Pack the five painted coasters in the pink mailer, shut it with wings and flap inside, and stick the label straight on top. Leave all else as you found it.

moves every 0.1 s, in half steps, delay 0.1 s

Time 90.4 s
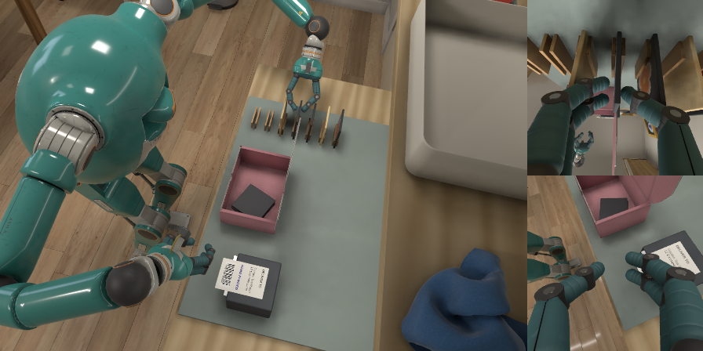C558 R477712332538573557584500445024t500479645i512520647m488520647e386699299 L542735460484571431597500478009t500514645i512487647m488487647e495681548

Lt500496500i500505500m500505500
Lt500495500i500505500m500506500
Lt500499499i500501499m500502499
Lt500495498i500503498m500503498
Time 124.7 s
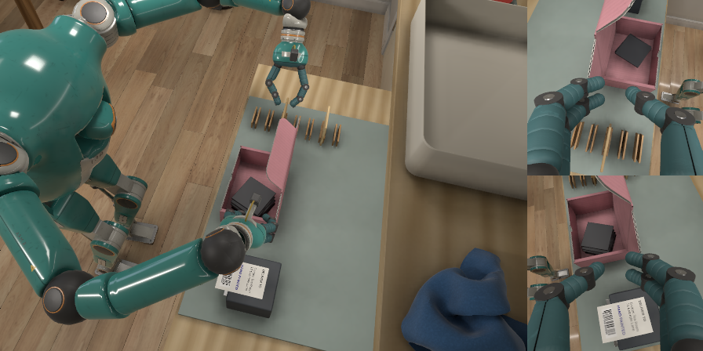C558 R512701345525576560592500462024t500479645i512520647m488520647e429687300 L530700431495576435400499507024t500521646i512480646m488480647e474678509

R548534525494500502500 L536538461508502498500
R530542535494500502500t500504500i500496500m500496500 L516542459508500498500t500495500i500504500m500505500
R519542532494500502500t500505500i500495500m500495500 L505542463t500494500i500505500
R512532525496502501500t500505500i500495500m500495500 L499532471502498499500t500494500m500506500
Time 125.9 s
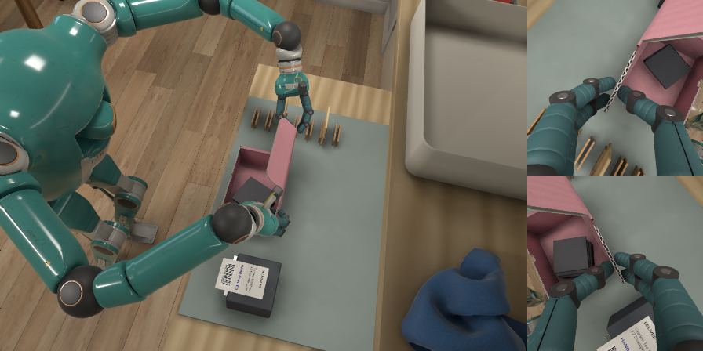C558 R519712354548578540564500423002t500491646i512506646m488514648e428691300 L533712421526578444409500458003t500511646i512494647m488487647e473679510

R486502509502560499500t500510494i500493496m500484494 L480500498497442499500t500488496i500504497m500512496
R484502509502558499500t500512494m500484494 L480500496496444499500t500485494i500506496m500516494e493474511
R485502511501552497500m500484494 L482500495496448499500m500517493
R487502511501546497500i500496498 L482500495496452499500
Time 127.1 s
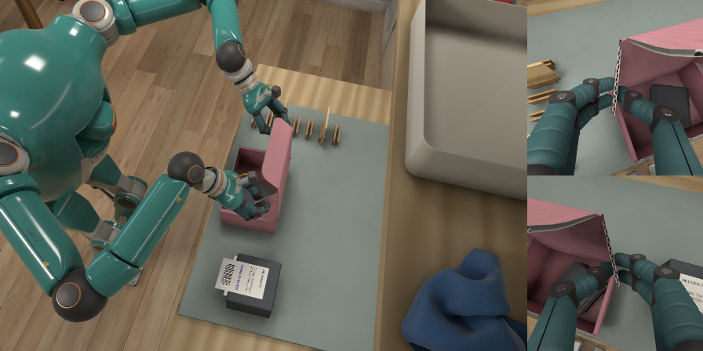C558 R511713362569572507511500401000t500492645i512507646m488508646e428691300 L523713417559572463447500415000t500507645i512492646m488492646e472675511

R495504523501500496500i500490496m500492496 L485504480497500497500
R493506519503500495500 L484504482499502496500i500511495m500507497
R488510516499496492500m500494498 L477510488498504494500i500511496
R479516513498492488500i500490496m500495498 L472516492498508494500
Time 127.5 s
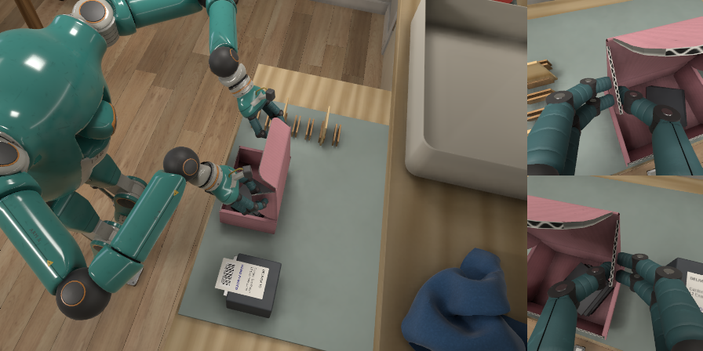C558 R510714365572569507511499401000t500492645i512509646m488506645e428693301 L520713415562569463448501415000t500507645i512489646m488493646e473677510

R475522512498492486500 L470522497498508492500
R474524510495492485500 L468524500498510492500
R474528510495492485500 L468528500498510492500
R476530510495492485500 L470532499499510492500
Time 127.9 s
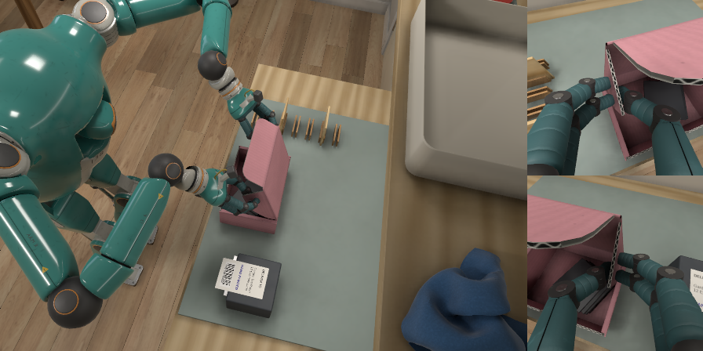C558 R504717366580560508514494401000t500492645i512509645m488506646e423698297 L515717416566564459445503417000t500507645i512488646m488493646e471680514

R478532509496492487500 L472534498500510494500t500489495m500506498
R480534509496492487500 L474536498500510494500
R482534508495490485500e476526491 L476536497500510494500e495518510
R486534509496492487500e479524492 L479536498500510494500e494518508
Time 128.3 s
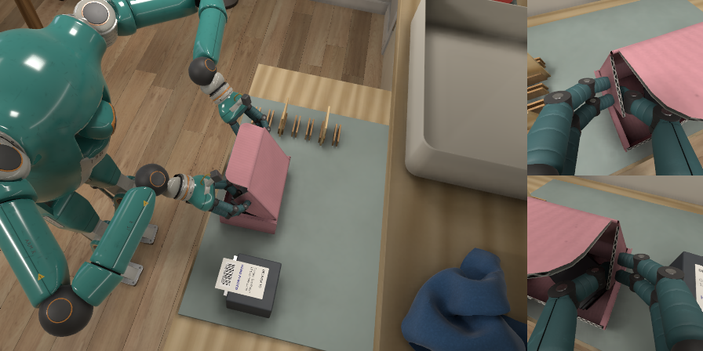C558 R500723367586550510517489402000t500491645i512510645m488506645e417704295 L510722417568558456442507419000t500507645i512488646m488493647e469684517

R492522507496494493500m500497499 L486526496
R499510504497496499500
Li500515495m500505498
hold
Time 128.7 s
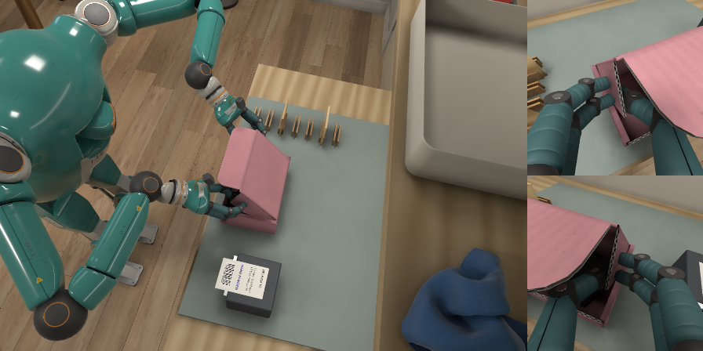C558 R498726368588547510518487402000t500491645i512510646m488506646e415707294 L509725417569556455441508420000t500507646i512488646m488493647e469686518

Lt500492496i500511496m500504498
Lt500497499i500504499m500501500
Lt500501500i500499500m500499500
Lt500502500i500498500m500498500
Lt500504500i500498500m500497500
Lt500505500i500498500m500496500
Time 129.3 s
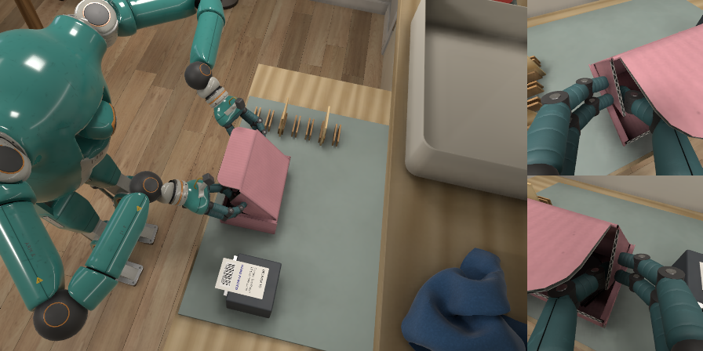C558 R498726368588547510518487402000t500491645i512510646m488506646e415707294 L509725417568557454440508420005t500509646i512484647m488491647e469686518

Ri500488496m500498499 Lt500513500i500490500m500487500
Lt500520500i500480499m500478499
Lt500522500i500473499m500476499
L501502502500500500500i500486499m500485499
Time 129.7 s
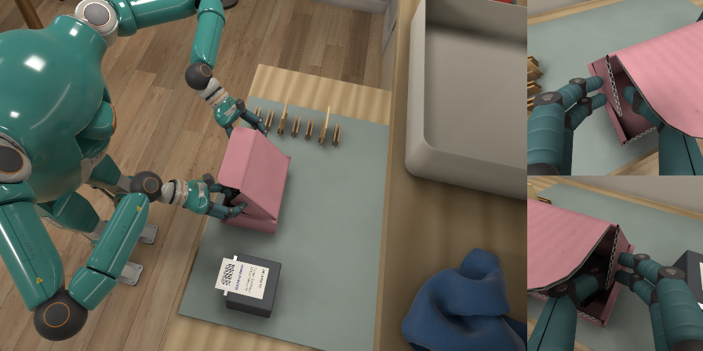C558 R498726368588547510518487402000t500491645i512510646m488506645e415706294 L509726416568558454439508421043t500529646i512466647m488471647e469686518

Li500498500m500493500
Li500505500
Rt500512494m500499500 L502500499
hold
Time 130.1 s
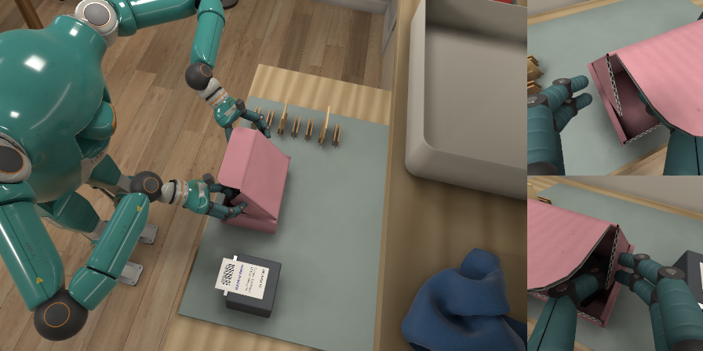C558 R498726368588547510518487402000t500491645i512510646m488506646e415706294 L509726416568557454440508421056t500536646i512463646m488464647e469686518

L500500500
L494502502
L485502505
L473500507
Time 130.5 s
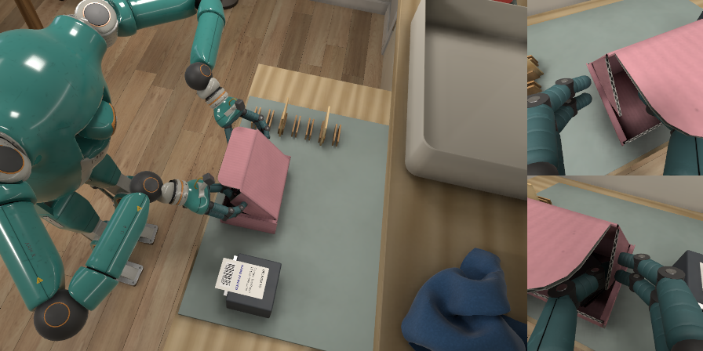C558 R498726368588547510518487402000t500491645i512510646m488506646e415706294 L508726417568557454440508421055t500536646i512464646m488464647e469686518

L466498511
L470496524
L481494540
L497492558
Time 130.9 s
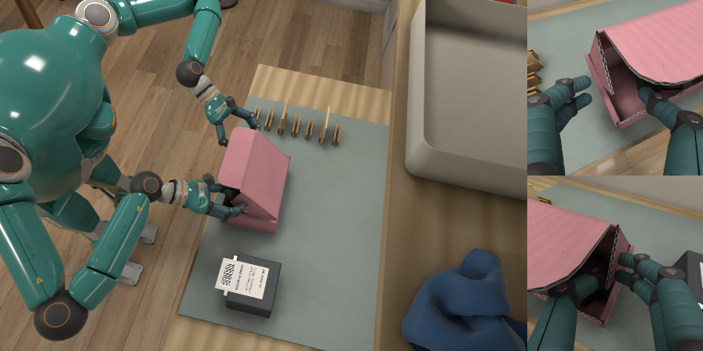C558 R498726368588547510518487402000t500491645i512510646m488506646e416706294 L501725421568557454440508421055t500536646i512464646m488464647e465685523

L508488565499500503500
L512484544490496509500
L509482516481490521500
L509474501467482540500e483466514
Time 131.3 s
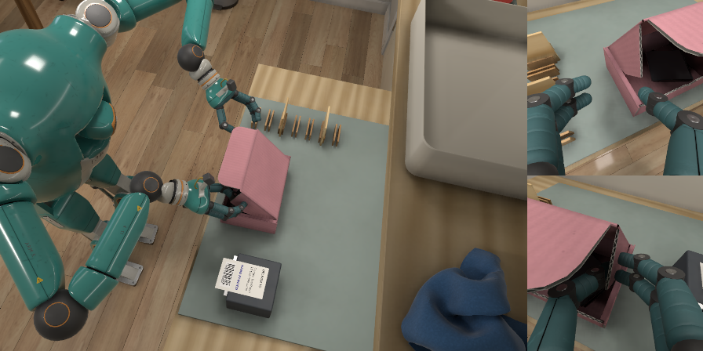C558 R498726368588547510518487402000t500491645i512510646m488506646e415706294 L502722431566558453441501419055t500536646i512464646m488464647e457679533

L513464500454474559500
L515452501451468570500
Ri500487495m500500501 L516442499453464576500
L518438490456462579500
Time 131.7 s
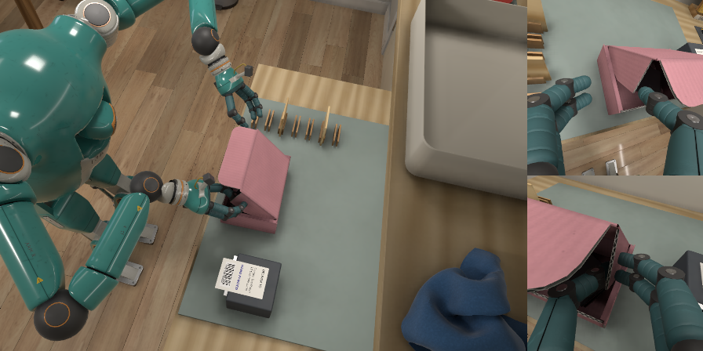C558 R499726368588547510518487402000t500491645i512510646m488506646e416706294 L504714431548567444468454417055t500536646i512464646m488464647e454671535

L515442483461460582500
L512452471468460584500
L508460460473460586500
L506470446480458588500e552502439
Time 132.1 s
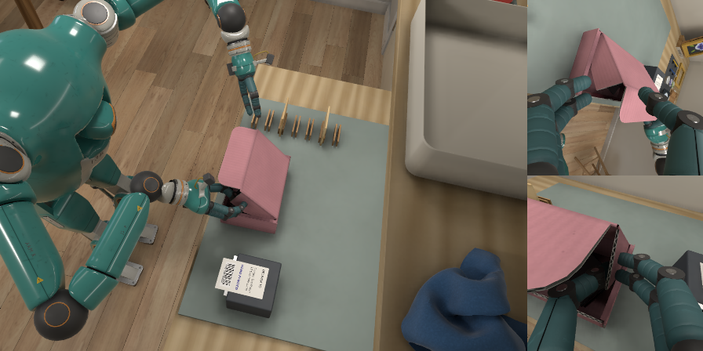C558 R499726368588547510518487402000t500491645i512510646m488507647e416706294 L507702426523572435529431433055t500536646i512464646m488464647e461671528

L503478438486458588500e554500431
L502484432492458587500e552502425
L502490432498458587500e548504420
L502502441504460585500e540502422
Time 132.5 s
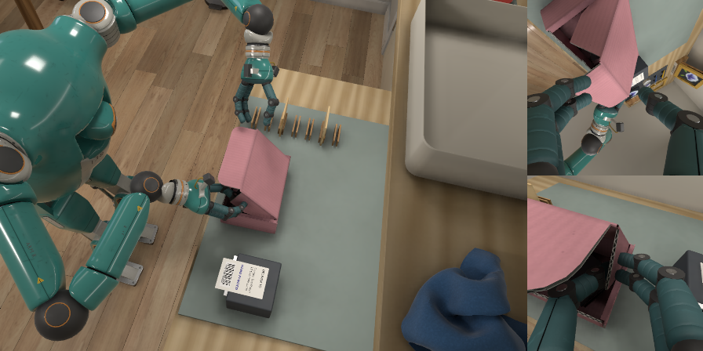C558 R499726368588547510518487402000t500491645i512510645m488507647e416707294 L506697412495572431583465457055t500536646i512464646m488464647e472671512

R501504502t500509495i500490497m500499499 L502520453508462579500
Rt500503499i500497499 L502532468510472560500
Rt500499500i500501500m500501500 L502532479508484537500
Rt500498500i500502500m500503500 L501526485504492518500
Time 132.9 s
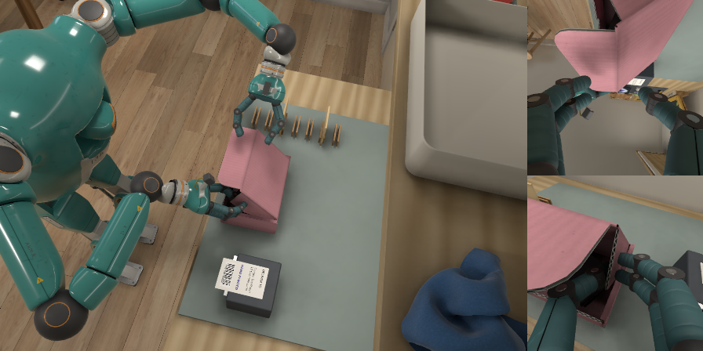C558 R498726368588547511519487403001t500490646i512511646m488507647e416706294 L506702402473568432596517479055t500536646i512464646m488464647e477674500

Rt500497499i500503500m500504500 L501518489
R494500502499496504500t500496500i500503500m500505500 L501508496
R484500503501494510500t500490500i500510500m500512500
R474498504505492517500i500511500m500510500
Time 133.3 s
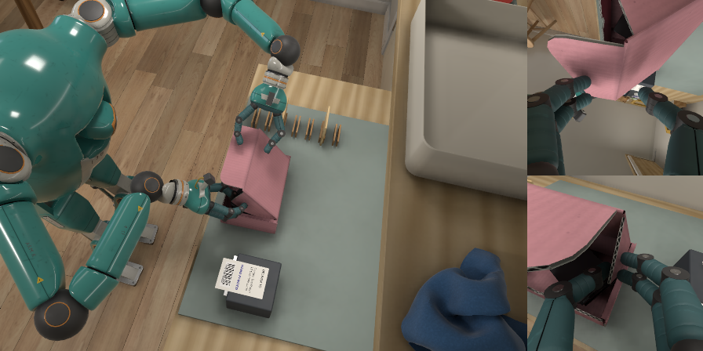C558 R498726368586549512521488403009t500487645i512515646m488511647e415705294 L506704401472568432596519480055t500536646i512464646m488464647e477675499

R465498503505490522500i500507501
R465496488505488523500i500500501
R470492472505490523500i500497500
R477488448505490522500i500497500
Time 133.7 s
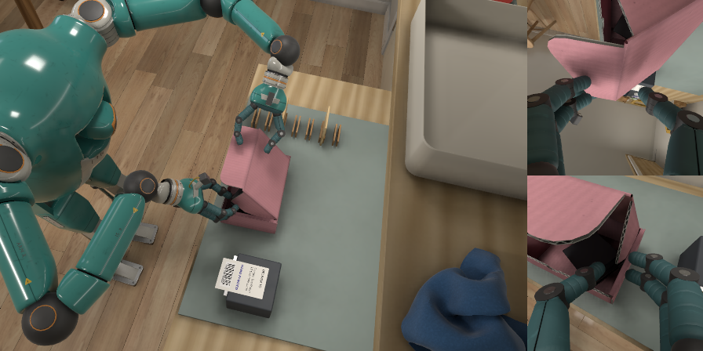C558 R490726367576561520529496404025t500479645i512522647m488520647e410697289 L506704401472568432596519480055t500536646i512464646m488464647e477675499

R486486435505492517500t500504500i500496500m500496500e433430460
R505488448507496510500t500505500i500495500m500495500 Li500500501
R526494469509500508500i500495500m500495500
R552496473516506512500t500505500i500495500m500495500
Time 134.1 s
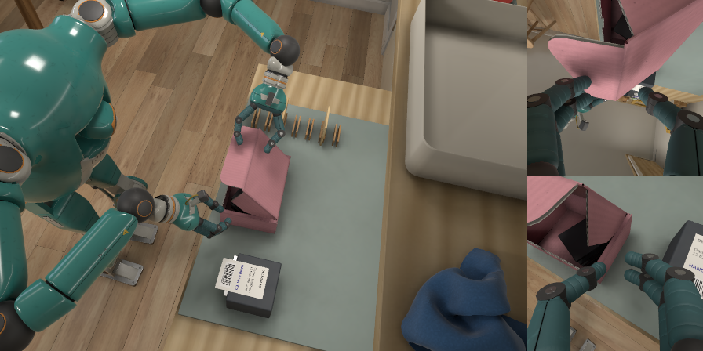C558 R489723356569568527533503406017t500483645i512518647m488516647e401687284 L506704401472568432596519480055t500536646i512464647m488464647e477675499

R576496468527510519500t500505500i500495500m500495500
R589496470535514525500t500505500i500495500m500495500
R595496481538516528500t500505500i500495500m500495500 Li500501499
R596500505537516530500t500505500i500495500m500495500
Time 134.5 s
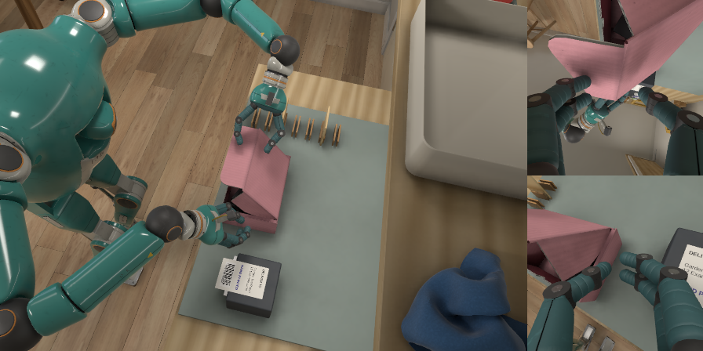C558 R508722350559571538521532408005t500489645i512511647m488510647e410690288 L506704401472568432596519480055t500536646i512464647m488464647e477675499

R592504532537516530500t500505500i500495500m500495500
R587508556536518533500t500504500i500495500m500495500
R585510570532518536500t500502499i500498499m500498499
R585512576530516537500t500506498i500495498m500495498e595500600
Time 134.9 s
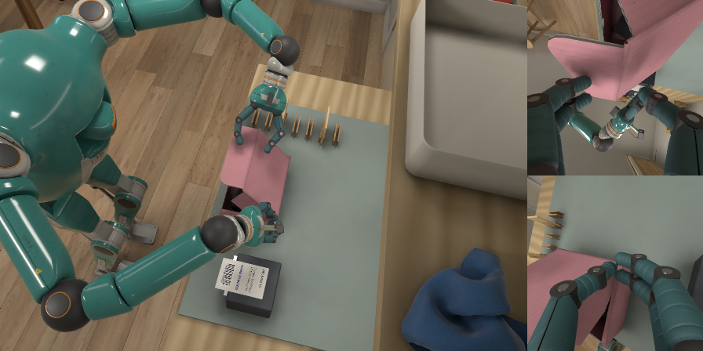C558 R527723361547572551499558419000t500494645i512506647m488505647e431696304 L506704401472568432596519480055t500536646i512465646m488464647e477675499

R581516577530518537500t500510495i500492496m500492496
R568526577526518536500t500512494i500491496m500490496
R553540575523516533500t500505498i500496499m500495498
R534552569515510522500t500500501i500499500m500499500
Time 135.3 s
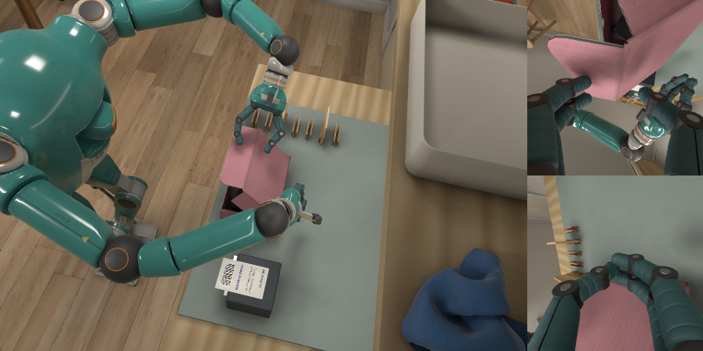C558 R540728376535571561476569432000t500497644i512504645m488503646e448695328 L506704401472568432596519480055t500536646i512465646m488464647e477675499

R519558559507506510500t500501500 Li500500501
R509550543501504504500
R505536530t500502499
R495524523
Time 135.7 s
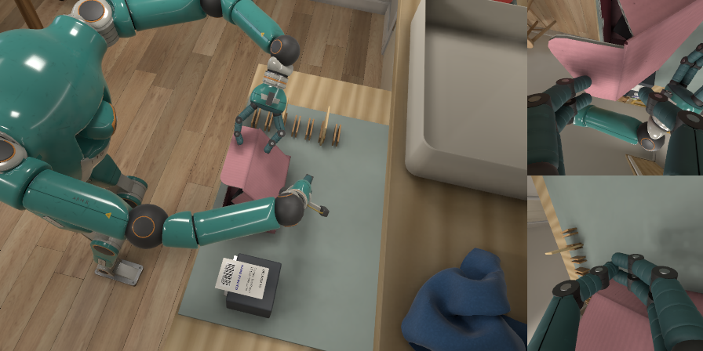C558 R544738388531571563468571437000t500496645i512504646m488504646e451698340 L506704401472568432596519480055t500536646i512465647m488464647e477675499

R484522522
R481518519 Li500499500
R483512514
R486506509
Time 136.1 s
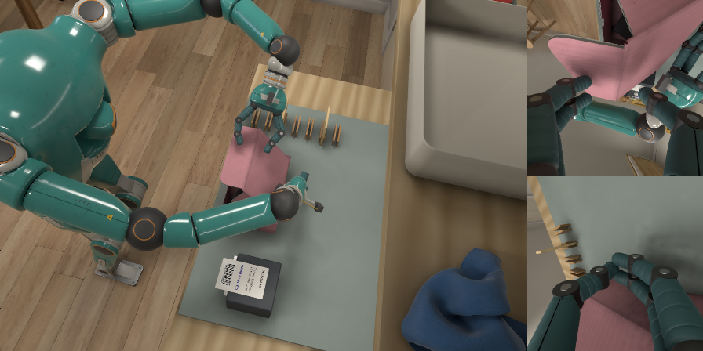C558 R541743392532571563468571437000t500496645i512504646m488504646e449702337 L506704401472568432596519480055t500536646i512465647m488464647e477675499

R487504504 Li500499499
hold
R496500501
Li500501500
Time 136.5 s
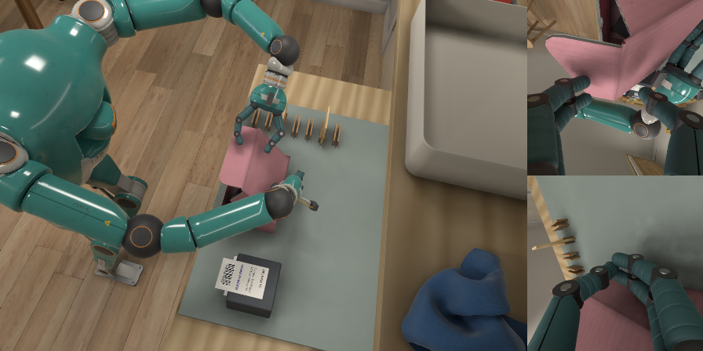C558 R539743393532571563468571437000t500496645i512504646m488504646e449703335 L506704401472568432596519480056t500536646i512463646m488464647e477675499

hold
Li500502500
hold
hold
Li500502500
hold
Li500503500
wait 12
Li500502501
hold
L492508501499500498500
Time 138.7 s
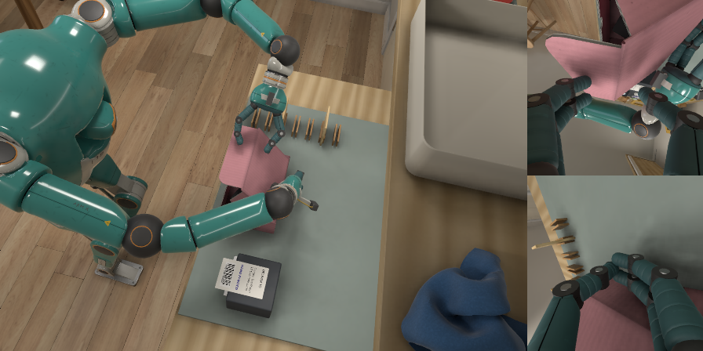C558 R539743393531571563468571437000t500496645i512504646m488504646e449703335 L506704401472568432596519480055t500536646i512465647m488464647e477675499

L480522502498500494500i500501500
L470532505497500490500
L468536506498500488500
L472536505497500484500i500499500
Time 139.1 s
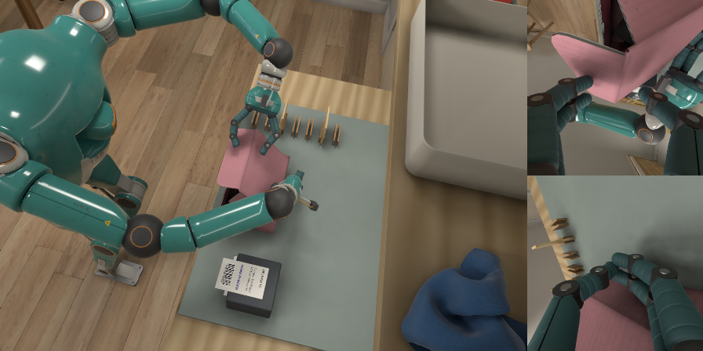C558 R539743393531571563468571437000t500496645i512504646m488504646e449703335 L502709402476568431597514480054t500536646i512466647m488464647e475677505

L480536504495500478500i500499499
L487534504494500475500i500499499
L490530503494502475500i500499500
L498524501495502478500
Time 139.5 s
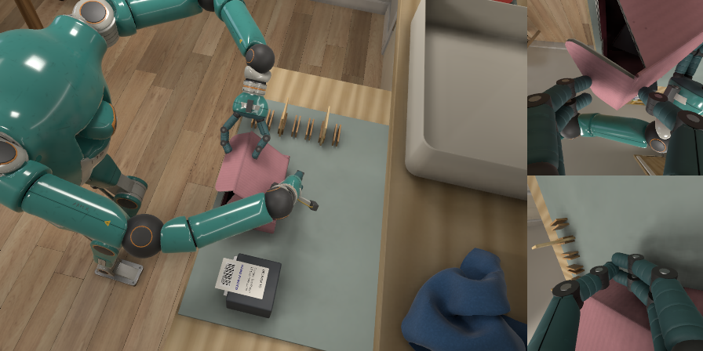C558 R539743393531571563468571437000t500496645i512504646m488504646e449703335 L498716402487569429598498480055t500536646i512464646m488464647e472678511

L504520499497500484500
L510518497499500490500i500501500
L514516498500500494500
L516516497i500502500
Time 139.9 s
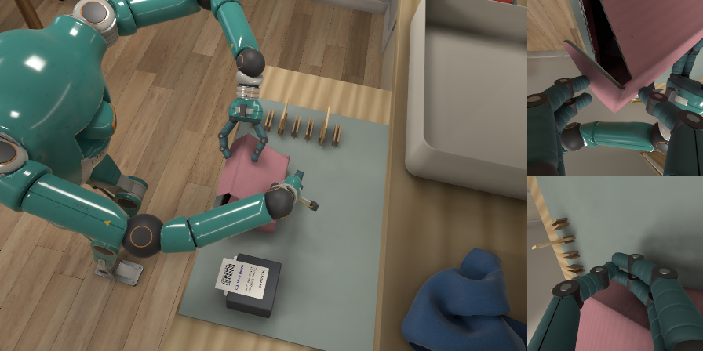C558 R539743393531571563468571437000t500496645i512504646m488504646e449703335 L500721402494569428597487480056t500536646i512462647m488464647e472680512

L516516497501500502500i500503500
L515516500502500508500i500504500
L517514501503498510500i500506500
L515512500501498508500t500500499
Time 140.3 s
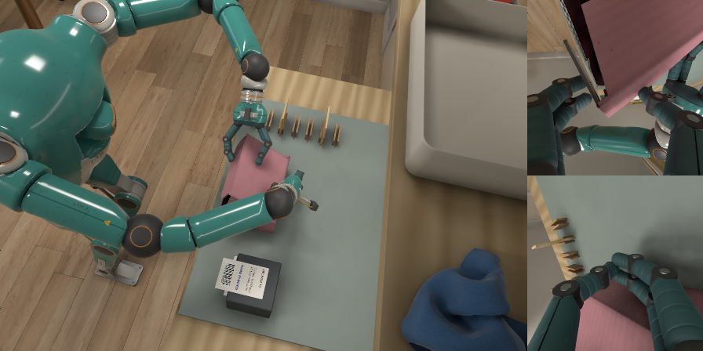C558 R539743393531571563468571437000t500496645i512504646m488504646e449703335 L502723402492569428597490479057t500537646i512460647m488464647e473682510

L508508499501500504500i500508499
L504506501501500502500i500509499
Lt500497500i500504500m500502500
Lt500493499i500505499m500505499
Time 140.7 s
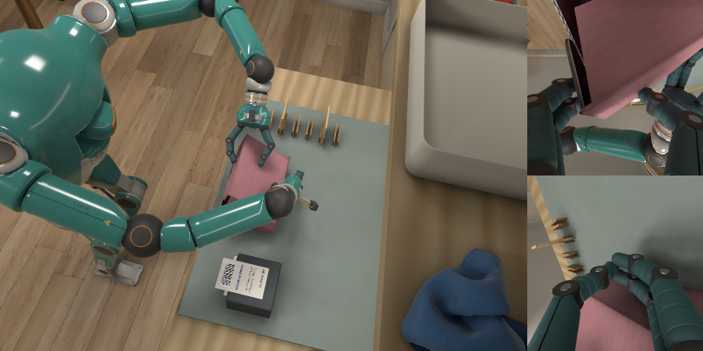C558 R539743393531571563468571437000t500496645i512504646m488504646e449703335 L503724401490569428598493480057t500536645i512460647m488464647e473683509

Lt500489499i500508499m500508499
Li500510499
Lt500493499i500507499m500506499
Lt500496500i500505500m500504500
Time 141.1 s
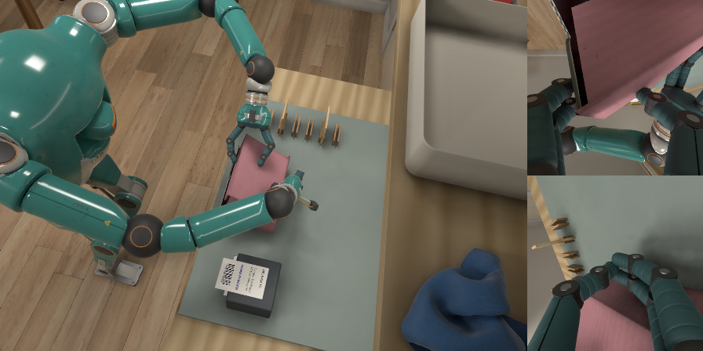C558 R539743393531571563468571437000t500496645i512504646m488504646e449703335 L503724401491569428598492480053t500533645i512461647m488466646e473683509

Lt500498500i500503500m500502500
Lt500499500i500502500m500501500
Lt500499500i500502500
Lt500501500i500502500m500501500
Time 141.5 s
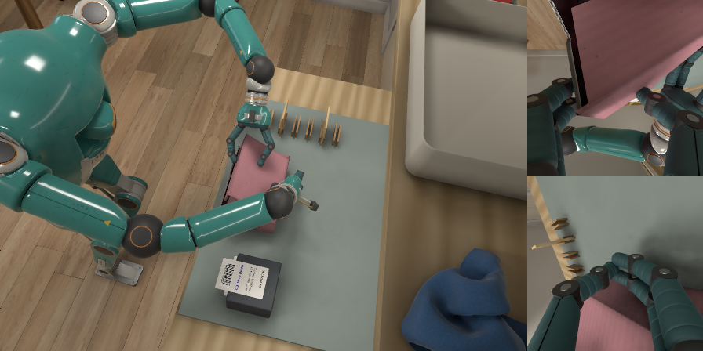C558 R539743393531571563468571437000t500496645i512504646m488504646e449703335 L503724402491569428598492480055t500534645i512459647m488465647e473683509

hold
Lt500499500i500504499
Lt500496500i500506499m500504499
Lt500494499i500508499m500505499
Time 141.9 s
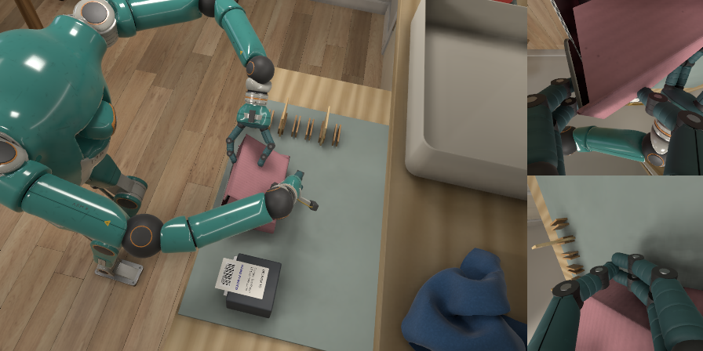C558 R539743393531571563468571437000t500496645i512504646m488504646e449703335 L503724402490569428598493480056t500535645i512459647m488465647e473683509

hold
Lt500496499
Lt500497500i500504500m500503500
Lt500499500i500503500m500502500
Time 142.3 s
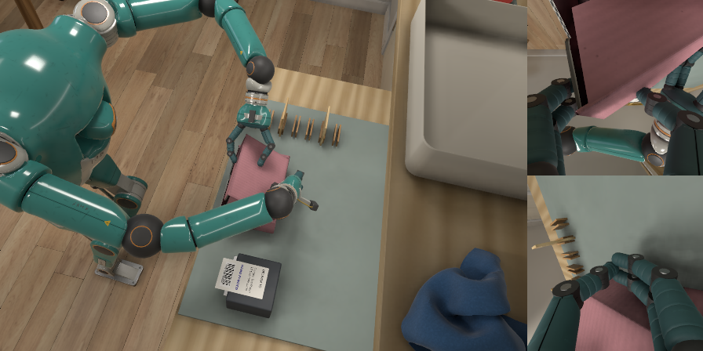C558 R539743393531571563468571437000t500496645i512504646m488504646e449703335 L503724401490569428598492480055t500534645i512460647m488465646e473683509

L501502502501500504500
L501502502502500506500t500499500
L503500501502500506500t500498500i500505499
L502500499502502506500t500496499i500507499m500504499
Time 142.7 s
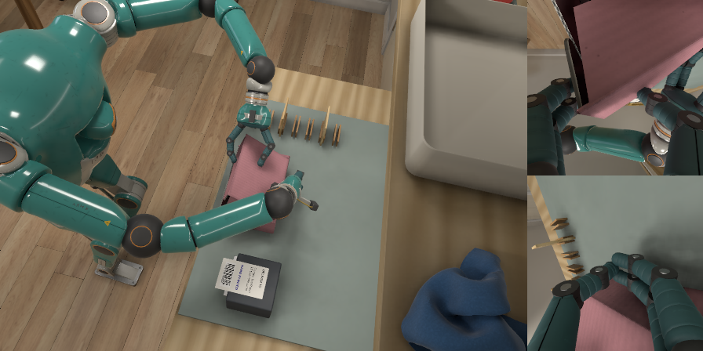C558 R539743393531571563468571437000t500496645i512504646m488504646e449703335 L503724402489569428598494480056t500535645i512459647m488464647e474683509

L502500499502502506500t500494499i500508499m500506499
L502500499502500506500
hold
Lt500495500
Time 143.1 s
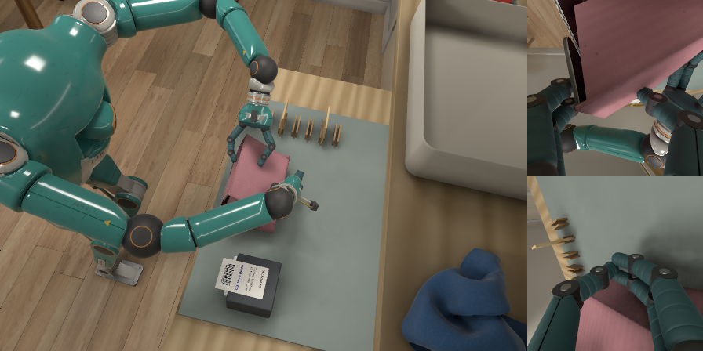C558 R539743393531571563468571437000t500496645i512504646m488504646e449703335 L503723401487569429598497479056t500535645i512459647m488465647e474683508

Li500506500m500504500
Lt500496500
Lt500497500i500505500
hold
Lm500503499
Lt500498500
hold
hold
Lt500497500
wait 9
L502504499
L504504499
hold
L504504499
L504504501
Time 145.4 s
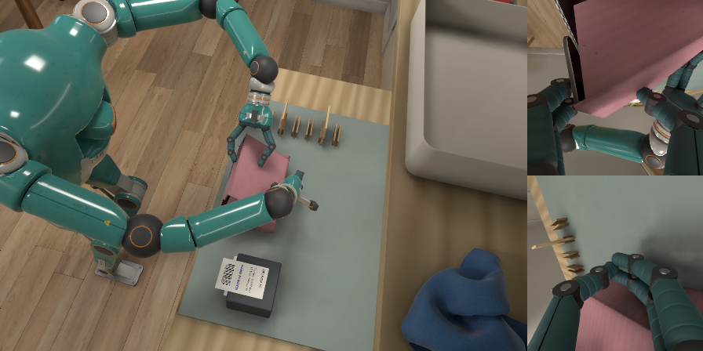C558 R539743393531571563468571437000t500496645i512504646m488504646e449703335 L503723401487569429598497479056t500534645i512459647m488464646e474683508

hold
L504504499
Lt500499500i500504500
hold
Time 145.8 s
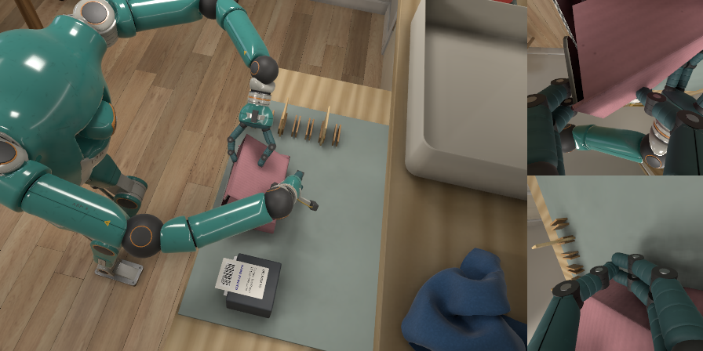C558 R539743393531571563468571437000t500496645i512504646m488504646e449703335 L504723401487569429598497479055t500533645i512459647m488464646e474683508

hold
Li500505499
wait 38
L498508501498500494500
L492514502498500486500
L490516503496500482500
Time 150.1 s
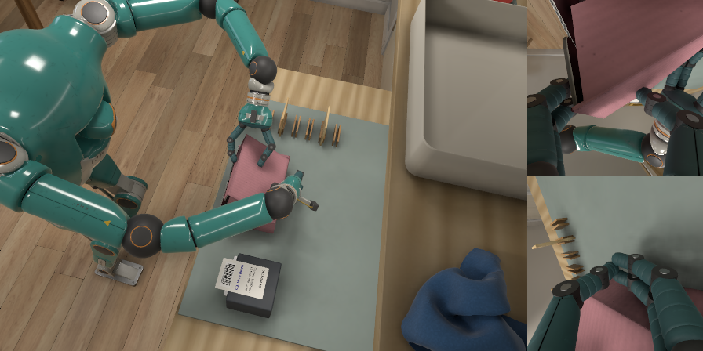C558 R539743393531571563468571437000t500496645i512504646m488504646e449703335 L503725402491569428597491479055t500534645i512459646m488464646e473683509

L490514501496500482500
L492512501497500484500t500499500i500504500m500502500
L492510502497500484500t500499500i500503500
L490508503497500484500i500502500
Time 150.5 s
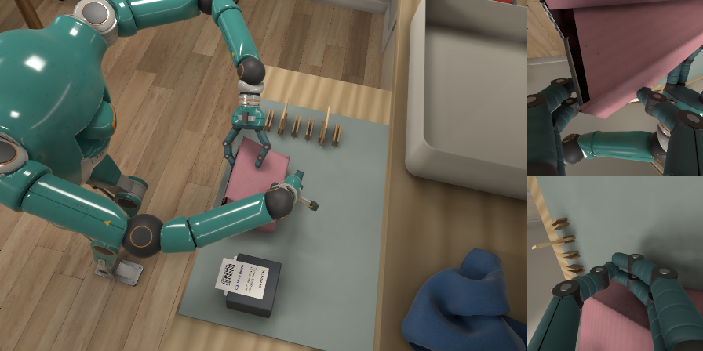C558 R539743393531571563468571437000t500496645i512504646m488504646e449703335 L501727402500568426595478479055t500535645i512460646m488466646e472683513

R499500498 L486506502498502486500t500499500i500501500m500500501
R497490490t500497500i500503500m500503500 L485510500499502498500t500499500m500499500
R495478478t500488501i500511501m500511501 L485514500501500510500t500500499i500499500
R492460463t500483500i500516500m500517500e493478464 L484518501503500516500t500501500i500497500m500497500
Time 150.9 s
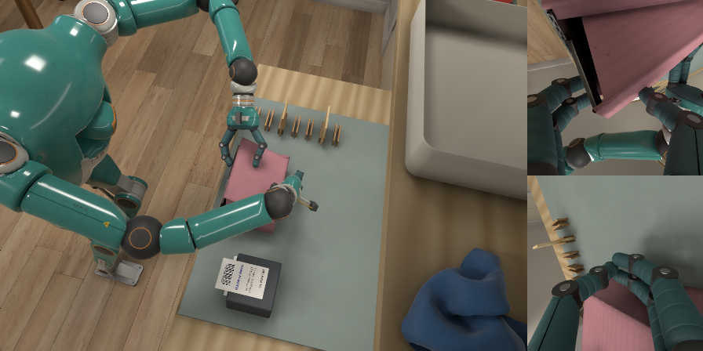C558 R538741391532571563468571437000t500492645i512508646m488507647e448703332 L499729402501567426595475479058t500538646i512460646m488466646e471683515

R488448449497500499500t500485500i500514500 L485518500503500516500t500501500i500495500m500496500
R477444440490500495500i500509500m500509500 L485518500505500515500t500501500i500494500m500495500
R461448437477500488500 L485518500504500513500t500506500i500494500m500492500
R445454431463500482500 L487516500502500512500t500506500i500498500
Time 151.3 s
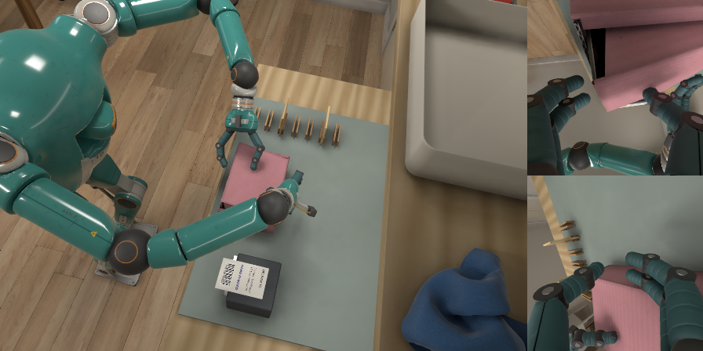C558 R533730379535574557471566431027t500477645i512521646m488521647e443696319 L496732403495569427597485479069t500544645i512454646m488460646e471684514

R431458429452500475500 L489516499501502510500i500501500
R427462429447500473500 L494516500
R426466431447496473500 L496518499501500504500
R427478435445484473500e441452441 L496518499
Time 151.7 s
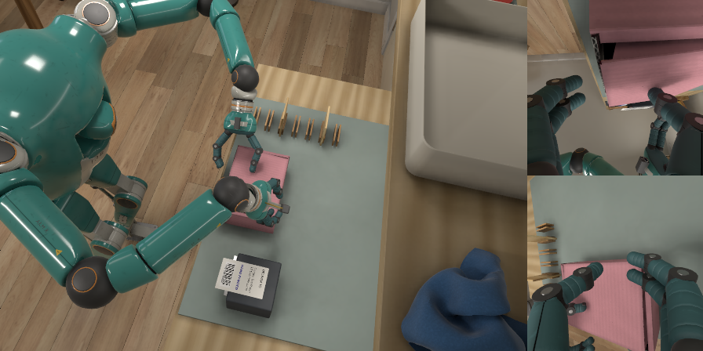C558 R518721363551582527482541411027t500477645i512522646m488521647e430686302 L495734403493568427597488479076t500548645i512455646m488456646e471686514

R428492437443470474500e436458445 L496518499t500499500e503500495
R428502439442460474500 L497514499t500498500
R428508439442454474500 L498510501t500496500
R429512441440450475500 L498510501
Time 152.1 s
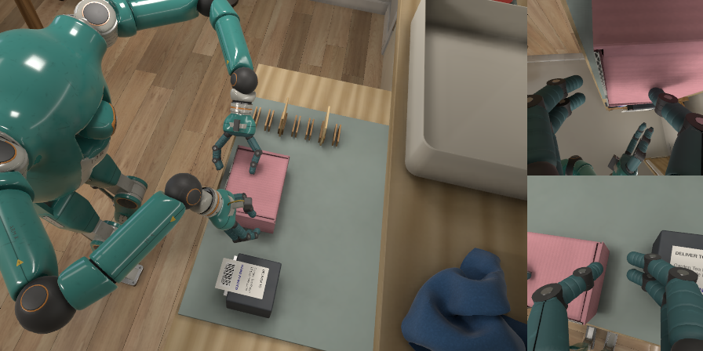C558 R503720349563577507512500401027t500477645i512522646m488521647e415679290 L495736403493568427597487479076t500549645i512455646m488456646e471686514

R429514441440450475500 Lt500495500
R429514441440450475500
R430514438440452475500 Lt500495500
R436518443440452475500 Lt500494500
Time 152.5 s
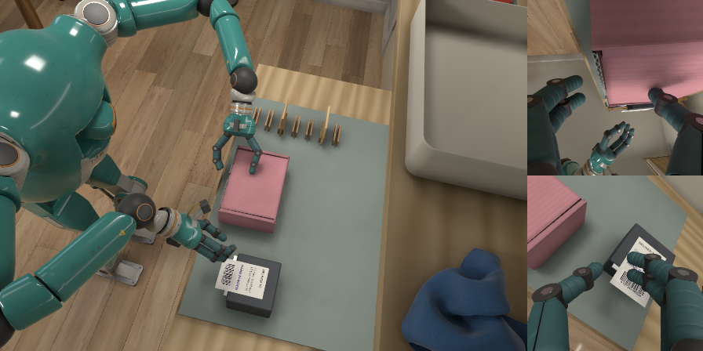C558 R487723336576566499541452422028t500477645i512522646m488521647e393673282 L495736403493568427597487479076t500548645i512455646m488456646e471686514

R445524452442452474500
R463538468442452474500 Lt500493500
R480550483442452476500
R494548494452460480500 Lt500492500
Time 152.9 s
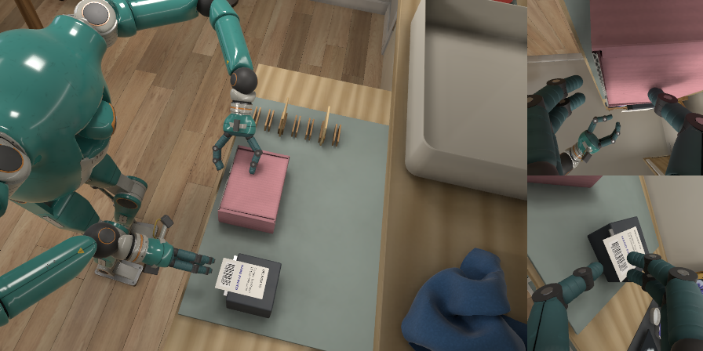C558 R478732328587550504549417475028t500477645i512522646m488521647e379670280 L495736403494568427597487479075t500548645i512455646m488456646e471686514

R499538496465472484500 Lt500492501
R502520499481484491500 Lt500492501
Lt500492501
hold
